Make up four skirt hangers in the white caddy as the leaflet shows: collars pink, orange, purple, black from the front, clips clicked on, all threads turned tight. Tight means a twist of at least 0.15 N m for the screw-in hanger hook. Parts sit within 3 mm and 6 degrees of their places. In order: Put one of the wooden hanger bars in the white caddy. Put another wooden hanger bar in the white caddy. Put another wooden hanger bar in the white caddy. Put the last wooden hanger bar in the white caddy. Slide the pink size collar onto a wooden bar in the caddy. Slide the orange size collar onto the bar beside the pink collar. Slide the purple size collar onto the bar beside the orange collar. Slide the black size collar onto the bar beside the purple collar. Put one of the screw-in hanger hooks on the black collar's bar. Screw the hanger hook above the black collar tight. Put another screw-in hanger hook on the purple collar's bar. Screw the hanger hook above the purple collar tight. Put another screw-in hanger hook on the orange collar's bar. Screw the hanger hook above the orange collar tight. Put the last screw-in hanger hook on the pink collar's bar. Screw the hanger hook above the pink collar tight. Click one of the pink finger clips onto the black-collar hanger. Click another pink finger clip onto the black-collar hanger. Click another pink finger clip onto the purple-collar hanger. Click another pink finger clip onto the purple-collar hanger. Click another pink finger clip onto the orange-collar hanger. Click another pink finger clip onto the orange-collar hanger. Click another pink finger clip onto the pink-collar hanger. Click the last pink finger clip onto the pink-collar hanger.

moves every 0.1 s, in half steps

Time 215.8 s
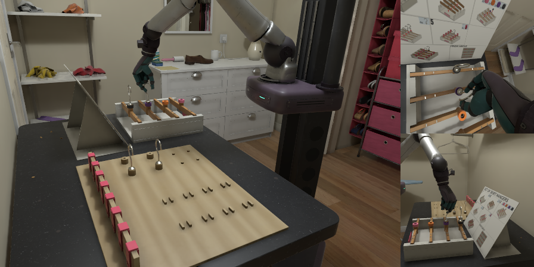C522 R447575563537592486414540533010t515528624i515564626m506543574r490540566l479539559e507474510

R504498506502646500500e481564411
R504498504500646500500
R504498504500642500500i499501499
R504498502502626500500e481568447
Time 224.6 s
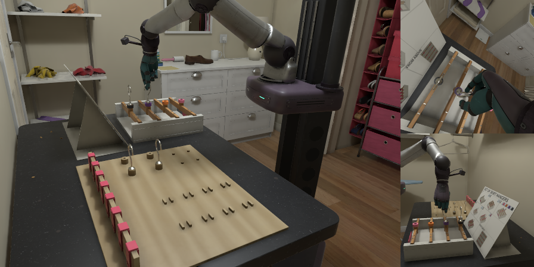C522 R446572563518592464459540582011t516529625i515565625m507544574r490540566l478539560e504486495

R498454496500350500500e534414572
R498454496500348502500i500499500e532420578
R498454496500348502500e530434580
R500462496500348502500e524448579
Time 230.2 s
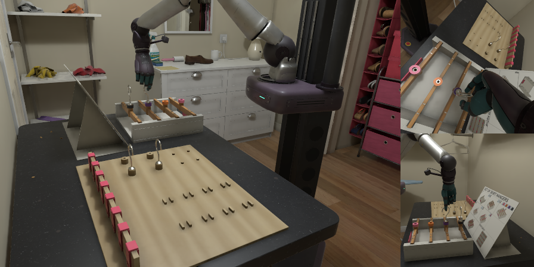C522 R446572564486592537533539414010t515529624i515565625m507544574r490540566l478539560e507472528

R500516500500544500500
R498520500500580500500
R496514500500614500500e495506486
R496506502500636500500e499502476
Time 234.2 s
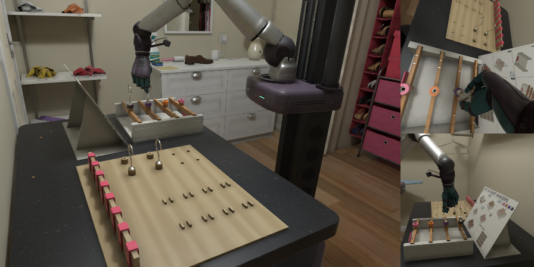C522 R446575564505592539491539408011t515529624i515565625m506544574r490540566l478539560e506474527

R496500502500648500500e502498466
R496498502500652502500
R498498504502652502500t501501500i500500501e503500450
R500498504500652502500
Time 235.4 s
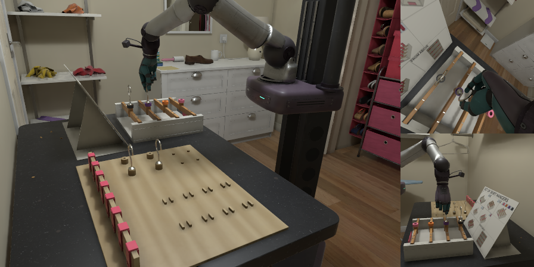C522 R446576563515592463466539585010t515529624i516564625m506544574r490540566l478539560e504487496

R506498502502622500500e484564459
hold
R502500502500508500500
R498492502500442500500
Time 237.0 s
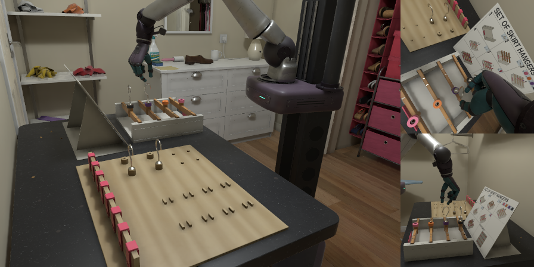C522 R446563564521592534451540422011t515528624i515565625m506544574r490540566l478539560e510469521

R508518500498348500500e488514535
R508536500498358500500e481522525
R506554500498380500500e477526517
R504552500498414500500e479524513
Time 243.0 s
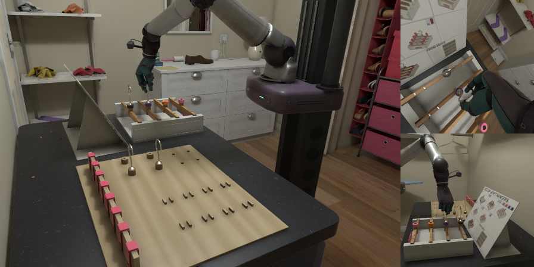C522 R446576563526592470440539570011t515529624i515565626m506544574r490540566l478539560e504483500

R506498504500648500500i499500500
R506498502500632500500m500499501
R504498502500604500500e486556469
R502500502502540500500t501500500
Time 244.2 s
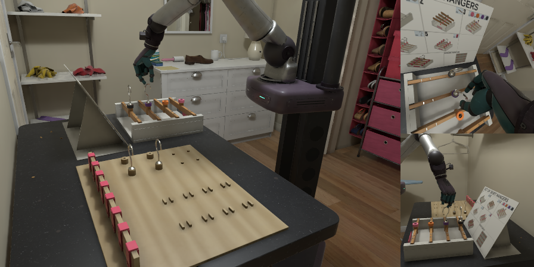C522 R446566563528596493407529521011t515529625i515565626m506544575r490540566l478539560e511471504

R502472498501352522500e530444613
R502482498495352522500e512472614
R502490498491350521500e492498609
R504494498485348519500e474524606
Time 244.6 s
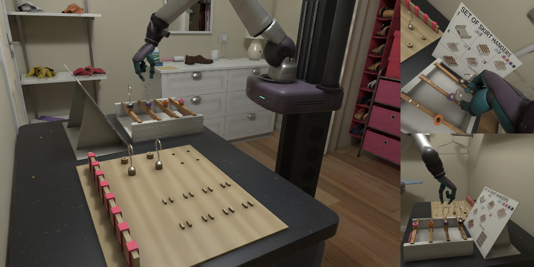C522 R446563563514598510421517441011t515529625i515565626m506544575r490540566l478539560e515464523

R506498500483346515500
R506510500482346509500
R508526502488350503500e439582563
R508546502492366500500e438588541
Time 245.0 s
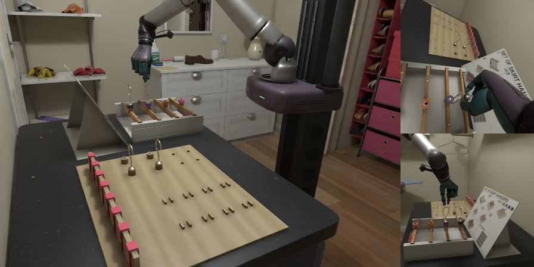C522 R446565563500600509496509400011t515529625i515565626m506544575r490540566l478539560e508473537

R506558502496390498500e445582521
R506548500498428498500
R504528500
hold
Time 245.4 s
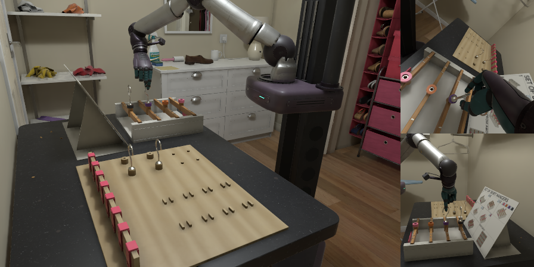C522 R446572563497600506536507407011t515529625i515565626m506544575r490540566l478539560e501483540

hold
hold
R502510500500528500500
R500520500500558500500
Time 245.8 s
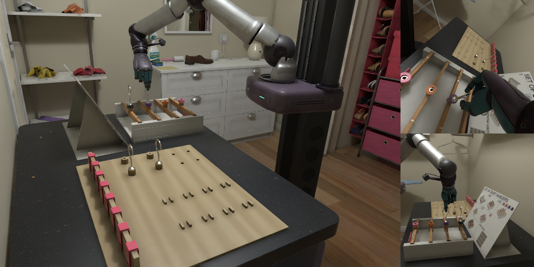C522 R446573563498600507529507405011t515529625i515565626m506544575r490540566l478539560e500483540

R500518500500596500500e520468495
R500510500500622500500e531450482
R500502500500638500500e540436468
R502498500500644500500t501500500
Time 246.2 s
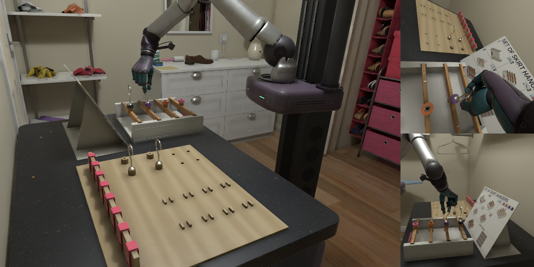C522 R446576563503600507462507408011t514529624i515565626m506544575r490540566l478539560e505476538

R502498500500646502500i500499500e547434443
R502498502500646502500
R504498502502646500500
R504498504502642500500e537466410
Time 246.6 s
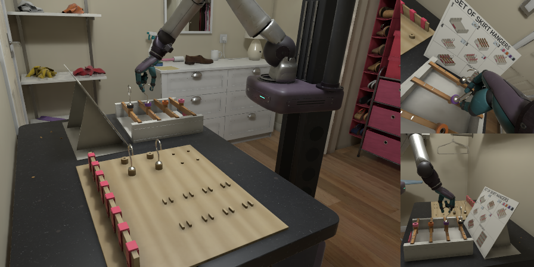C522 R446576563508600502406508468011t514528625i515564626m506544575r490540566l478539560e513466528

R504498504502626500500i500500499
R504498502502604502500
R502498502502574502500t502501500
R502498502502552502500i499501500
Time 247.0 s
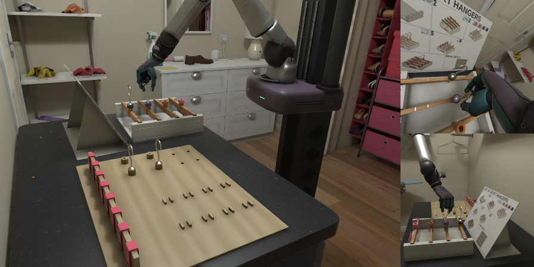C522 R446576563507600498403507525011t512528625i516564625m506544575r490540566l478539560e516464515

R500498502502544500500t504502500
R502498502502544500500t505502500
R502498502502548500500
R502498502500550500500t506503499i498502501e483550411
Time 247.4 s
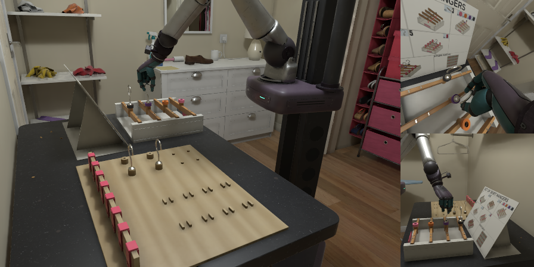C522 R446575564506600496413507549011t512528625i516564625m506544575r490540566l478539560e516467505

R502498502500550500500t507503499
R502498502500548500500t508503499
R502500504502544500500t509503500
R502500504502536500500
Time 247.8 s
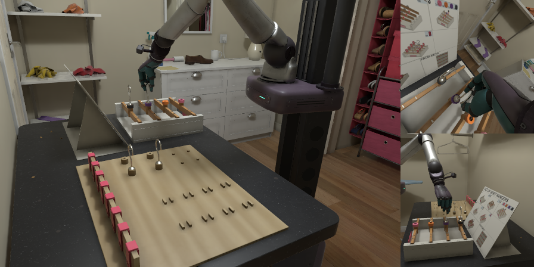C522 R446575564505600495429507570011t511527624i516564625m506544575r490540566l478539560e513476491

R502500504500524500500t510504500
Rt511504499i497502500
Rt512505499
R502500502500504498500t513505499
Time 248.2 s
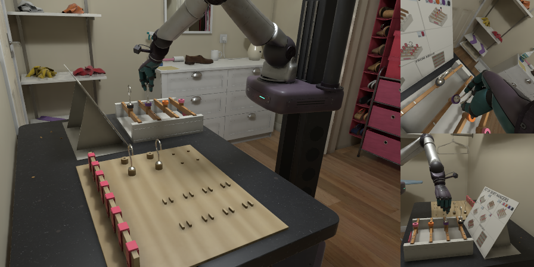C522 R446575563504600494433507574011t511528624i516564625m506544575r490540566l478539560e513480487

Ri497503500
Rt514505499
R504498504
R504500504500492500500t515503500i496505500
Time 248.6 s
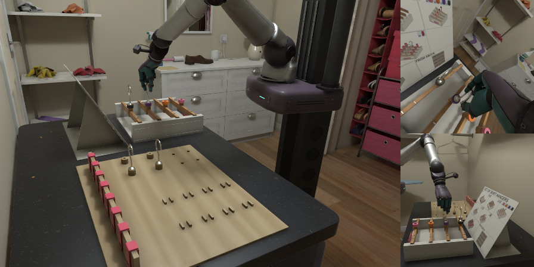C522 R446575563505600495433507574011t512528624i516565625m506544575r490540566l478539560e512481487

R504502504500470500500t515502500e506460546
R502502502500446498500t515502499i496505500
R502500502500426498500t514502499i496506500
R500496500500414500500i497506501
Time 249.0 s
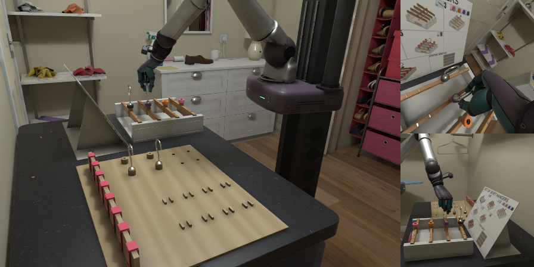C522 R446576564507600496413508549010t522530624i515566625m506544575r490540566l478539560e514471499

R500486500500406502500t507499500i497506501
R498472498500402502500e520460609
R498458498500408502500t493498501i499499500e514476577
R500448496498422502500t489498501i500496499e513484551
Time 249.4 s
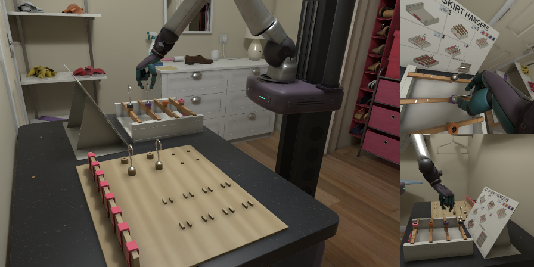C522 R446572564508600501400508498013t523529624i514570626m506544575r490540566l478539560e518462519

R502442496498448502500i501496499e517482527
R503440490t494499500e526480503
R510448461e537474480
R518462427500496500500e548468465
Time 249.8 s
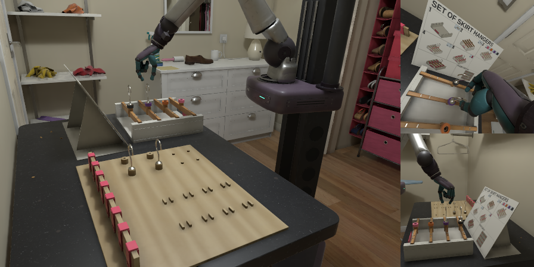C522 R447563560507600501402507481013t515527624i515567625m506544575r490540566l478539560e522459521

R526482388500494502500e556466457
R533498364500490502500e560468455
R536514350498488502500e556472459
R538522346498486502500e550478465
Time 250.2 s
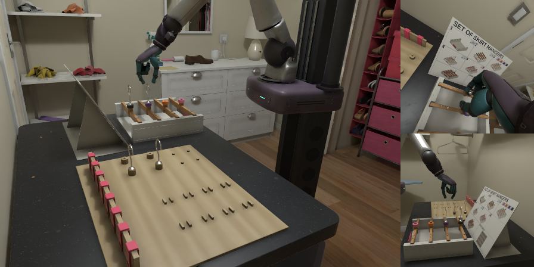C522 R452562538506600502403506475013t515527624i515567625m506544575r490540566l478539560e532453514

R538528346498486504500e542482470
R540532348498484504500
R538534348498484504500
R538536348498484502500
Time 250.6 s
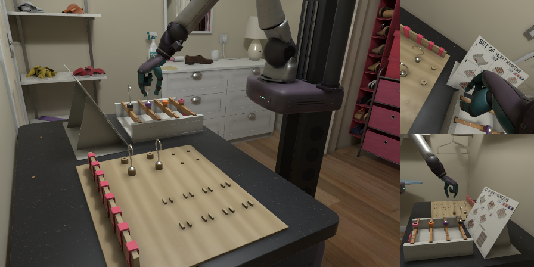C522 R458568512503600501406503467013t515527624i515567625m506544575r490540566l478539560e538450510

R538536348498484504500
R538536348498484504500e504508466
R538538350498486504500
R538540352498486502500
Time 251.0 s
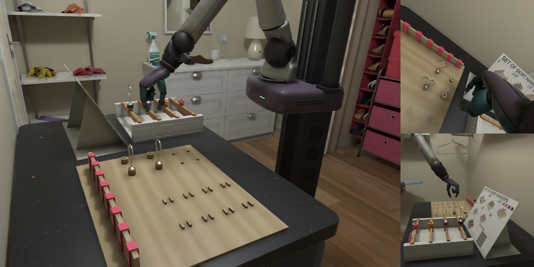C522 R464574486501600501409501458013t515527624i515567625m506544575r490540566l478539560e539451504

R535542362498488502500
R529540376
R523540407498494502500
R517536437
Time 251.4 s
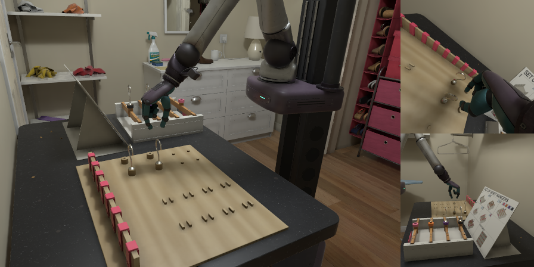C522 R469582466500600500411500454013t515527624i515567625m506544575r490540566l478539560e540456490

R508526470
R503512488500500500500
hold
hold
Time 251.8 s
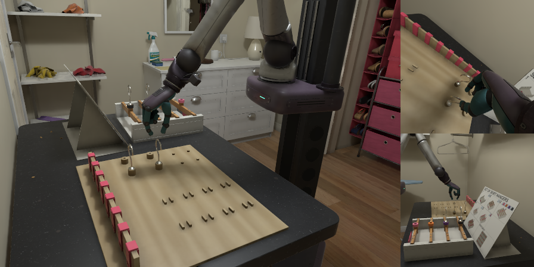C522 R469584463500600500411500454013t515527624i515567625m506544575r490540566l478539560e541459484

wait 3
R502498504
R502500506
hold
hold
R500498502
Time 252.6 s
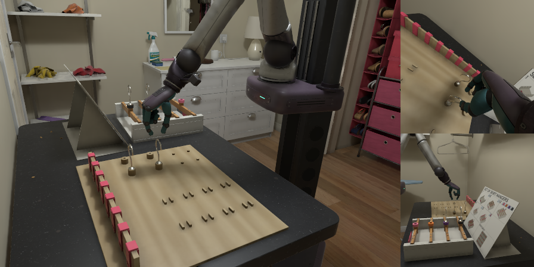C522 R469584463500600500411500454013t515527624i515567625m506544575r490540566l478539560e541459484

hold
hold
hold
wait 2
R504514502
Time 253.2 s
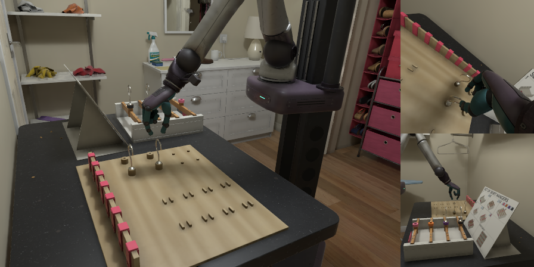C522 R469584463500600500411500454013t515527624i515567625m506544575r490540566l478539560e541459484

R508528502498500500500
R508538502
R504536504
R502524504500498502500
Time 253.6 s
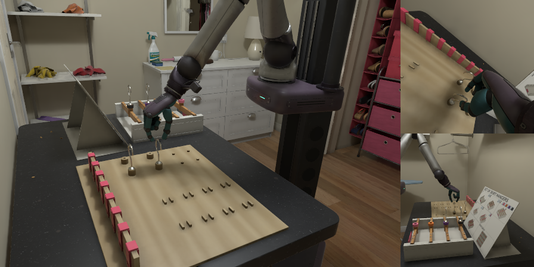C522 R470590463500600500411500454013t515527624i515567625m506544575r490540566l478539560e540464478

hold
hold
hold
R502500502t500505500i500496500
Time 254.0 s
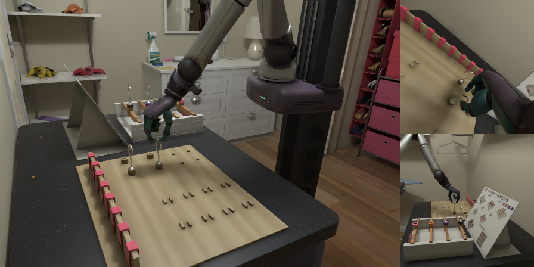C522 R470591463500600500412500453013t515527624i515567625m506544575r490540566l478539560e540466476

hold
Ri500496500
Rt500504500i500495500
Rt500504500
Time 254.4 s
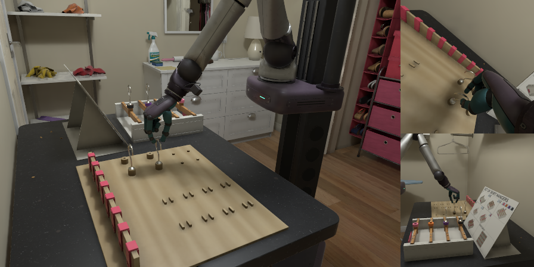C522 R470591463500600500412500453004t515533624i515561625m506544575r490540566l478539560e540466475

Rt500504500i501495500
Rt500504500i501495500
Rt500504500i501495500
Rt499504500i500495500
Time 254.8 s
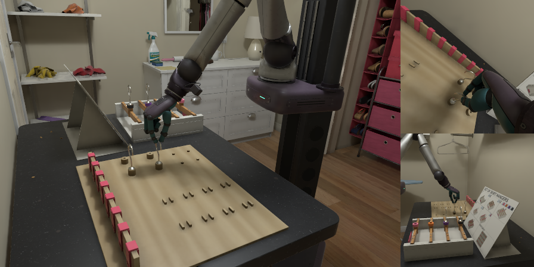C522 R470591463500600500412500453000t515538625i516556626m506544575r490540566l478539560e540466475

Rt499505500i500495500
Rt500502499i500498499
Rt501506498i501494497m500500498r500500499l500500499
Rt502509496i502490496m500500497r500500497l501500497
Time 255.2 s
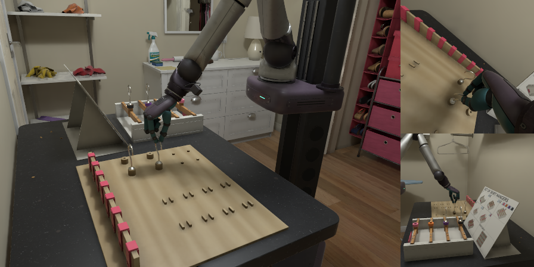C522 R470591463500600500412500453000t515539624i516554625m506544574r491540565l478539559e540466475

Ri501491497m500500497
Rt501509497m500500497r500500497l501501497
Rm500500497r500500497l501500498
Ri502491497m500500497l500500498
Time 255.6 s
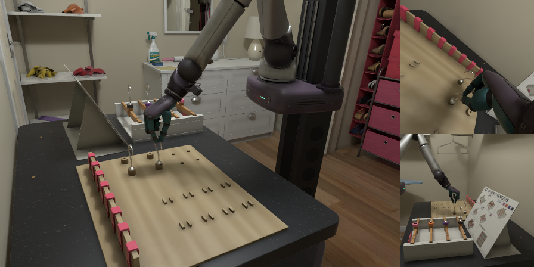C522 R470591463500600500412500453000t515540624i516554626m506544570r491540561l479540555e540466475

Rm500500497r499500497l500500498
hold
Rm500500497r500501497l500501498
hold
Rm500500498r500499502l500500498
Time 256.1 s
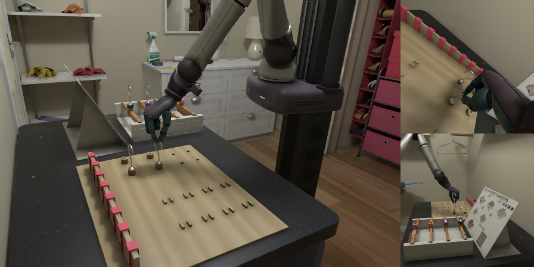C522 R470591463500600500412500453000t515540624i517554626m506544566r490541558l479541553e540466475

Rr499500502
Rr499500502
Rr500499501
Rr500499501
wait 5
R500494502
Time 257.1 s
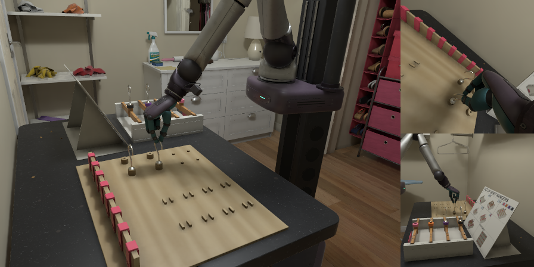C522 R470591463500600500412500453000t515540624i517554626m506544565r490539560l478540552e540466475

R500488502
R502480502
R502478504
R502476504
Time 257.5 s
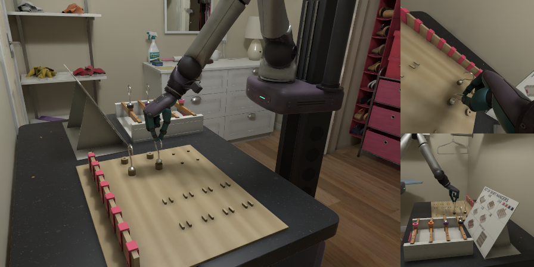C522 R470589463500600500412500453000t515540624i517554626m506544565r490539560l478540552e541464477

R500474504
R500468502
R500460506e503466550
R501454528500498500500e500460568
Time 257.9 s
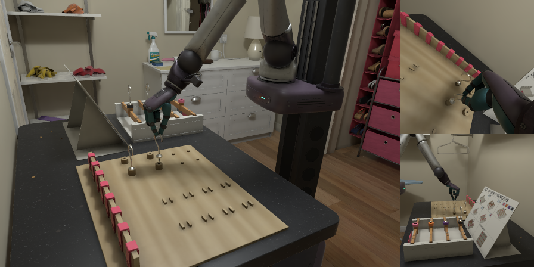C522 R470584463500600500412500453000t515540624i517554626m506544565r490539560l478540552e542460483

R499450556500494500500
R497450594500484500500
R495452624498474500500
R494454645498464500500
